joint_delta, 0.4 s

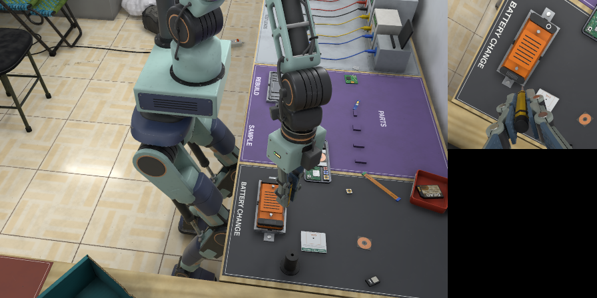R joints 35 25 -22 111 12 46 -21, 293 -364 138, 0 -1 -100, 69 73 -1, 14. Torso joints 348. Base. Camera 246 -943 856, -11 69 -72, 99 15 0

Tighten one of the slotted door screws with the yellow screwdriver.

R503420564634443436275486 B500500500
